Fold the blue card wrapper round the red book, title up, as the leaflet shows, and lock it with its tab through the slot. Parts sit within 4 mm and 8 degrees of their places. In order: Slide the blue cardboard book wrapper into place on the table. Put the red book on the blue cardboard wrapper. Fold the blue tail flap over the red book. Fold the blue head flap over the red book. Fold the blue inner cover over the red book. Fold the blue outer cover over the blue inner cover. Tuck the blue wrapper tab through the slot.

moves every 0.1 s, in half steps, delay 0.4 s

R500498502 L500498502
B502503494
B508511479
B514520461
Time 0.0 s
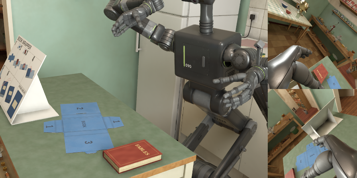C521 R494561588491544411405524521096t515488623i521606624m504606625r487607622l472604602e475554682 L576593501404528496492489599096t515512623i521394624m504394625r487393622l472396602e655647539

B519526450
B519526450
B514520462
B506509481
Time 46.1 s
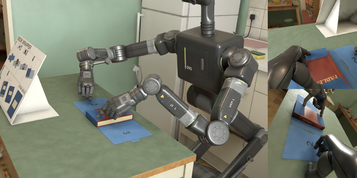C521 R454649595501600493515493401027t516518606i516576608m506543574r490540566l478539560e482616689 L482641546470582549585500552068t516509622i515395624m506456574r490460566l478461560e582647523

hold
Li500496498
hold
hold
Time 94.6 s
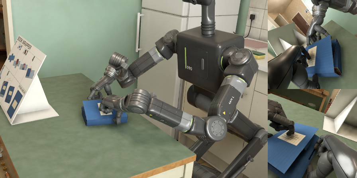C521 R470645570512594467412495454032t512513610i516576608m507544574r490540566l478539560e493642665 L480643542469590532562544436032t516486609i515421609m507457575r490460566l479461560e577641520

R506508497495502509500
R504502501492502513500t509502498i495513505 L500508502
R501498506491506511500i495513504
R497498510497512504500 Li500500501
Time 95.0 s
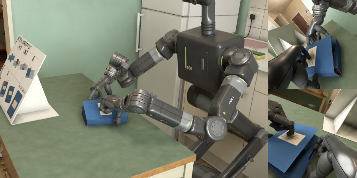C521 R470645570510594467412492454032t513514609i516577609m507544574r490540566l478539560e493643665 L480643542469590532562544436032t516486609i515421609m507457575r490460566l479461560e577641520

R494500515500518500500i496512501 Li500500501
R494500519500522498500t508499500i496511500
R494504519501522496500t508498500i496511499 L503506504
R498508514505518489500 Li501504500
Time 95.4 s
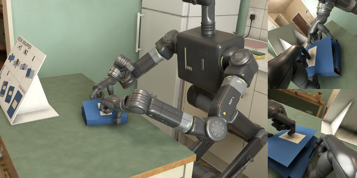C521 R471645571500592462412482456031t513516608i515580613m507544574r490540566l478539560e495645669 L480643542469589532562545436033t516486609i515418610m507457575r490460566l479461560e577641519

R499512510506514483500t506497501i496507499 Li501505500
R499518506507510479500i496505499 Li501504499
R499522504509506477500i496503499 Li501504499
R501526504509504479500t505498501i495501500
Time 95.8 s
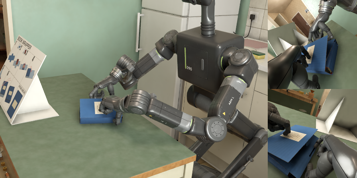C521 R470645574497593462407483467034t515516608i515584612m507544574r490540566l478539560e496646668 L480643542469590532562544435034t516486609i515418611m507457575r490460566l479461560e577641520

R503526504508504481500t506498501i495500502
R503526504t506498501i495499503 Li500502500
Rt506498501i494498504
Ri494497505
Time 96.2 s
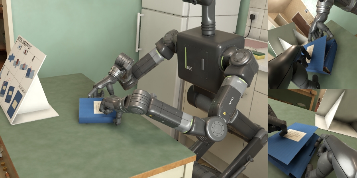C521 R470645574505593465405493469036t514514609i516586608m507544574r490540566l478539560e495645666 L480643542469590532562544435032t516486609i516421609m507457575r490460566l479461560e577641520

Ri494496505
Ri494496504
R505520505505504493500t506499500i495495504e500500502
R504512503504504497500i495495504 Li500501501
R503504504500504502500i495494504
R504496503499504506500t506500499i495494502
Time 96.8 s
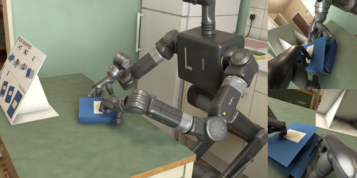C521 R470645574506593465405494469036t513513610i516584609m507544574r490540566l478539560e495645665 L480643543469590532562544435032t516486609i515421609m507457575r490460566l479461560e577641520

R505492505497504510500t506501499i496494501
R504488503496502513500t503502500i497497501
R502484502494502513500t501506500i500495499m500500499r500500499l501500499 Li500500501
R502486502495500511500t500509499i501494497m500500497r500500497l501500497
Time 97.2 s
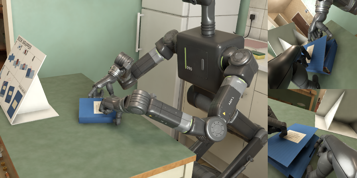C521 R470644574501593465405489469036t514511610i515582613m507544574r490540566l478539560e495645666 L480644543469590532562544435032t516486609i515421610m507457575r490460566l479461560e577641520

Rt500512498i502490496
R502498502498500502500t499497499i500504497m500500502r500500502l500500501
Ri499507499r500500502l500500502
Rr500500502
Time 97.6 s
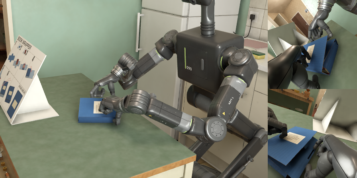C521 R470642575492592462406480471028t516517610i515576613m507544573r490540565l479539558e495645667 L480644543469590532562544435032t516486609i515421610m507457575r490460566l479461560e577641520

Rr500500501
Li500499500
hold
R500500502
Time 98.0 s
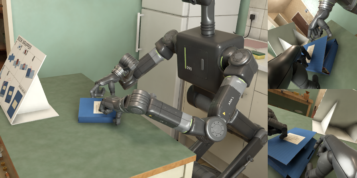C521 R470642575491592461407479471032t515515609i515579610m507544574r490540565l479539559e496645668 L480644542469590532562544435032t516486609i515421610m507457575r490460566l479461560e577641520

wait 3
R505500507502508498500
R510502515501516496500
R515506518503522492500
R513510518502524488500
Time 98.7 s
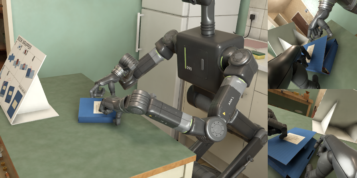C521 R470642575491592461407479471033t515514609i515580610m507544575r490540566l479539559e496645668 L480644542469590532562544435032t516486609i515420610m507457575r490460566l479461560e577641520

R508516513504520481500
R503522510503516479500
R503524504504510481500
R504518499502506486500
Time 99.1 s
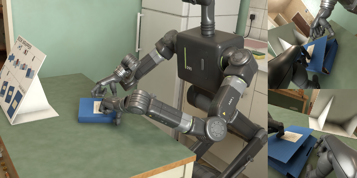C521 R472643578492593463403484483033t515514609i515580610m507544575r490540566l479539559e497647666 L480644542469590532562544435032t516486609i515420610m507457575r490460566l479461560e577641520

R503510494501504490500
R503506490501502494500 L498500502500504500500
R502502488 L496500503500512502500
R503500490 L494500501502522502500
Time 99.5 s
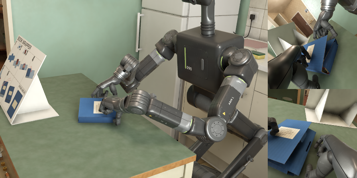C521 R472648579500594465400497491033t515514609i515580610m507544575r490540566l479539559e499649663 L480644542469590532562544435033t516486609i515420610m507457575r490460566l479461560e577641520

R501498492500502500500 L492500501503528504500
R501498496 L492500501504530503500
R502496498 L493498505504528503500
R502496498 L495498509504524501500
